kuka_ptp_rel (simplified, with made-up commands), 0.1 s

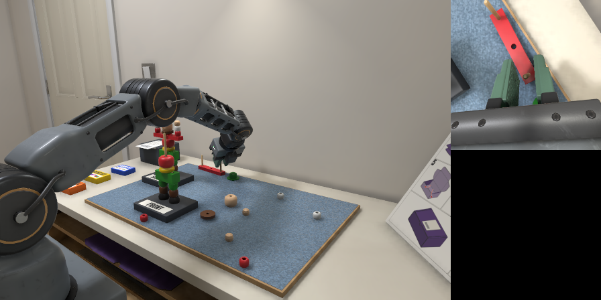R joints -3 61 53 47 54 93, 727 146 63, 29 60 -74, 91 -42 1, 22. Torso joints 424. Base. Camera -64 -521 382, 75 61 -26, 63 -78 -2

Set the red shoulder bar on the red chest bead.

PTP_REL {A1 0.05, A2 0.05, A3 0.37, A4 0.24, A5 -0.25, A6 -0.43}
GRIP(0.2)
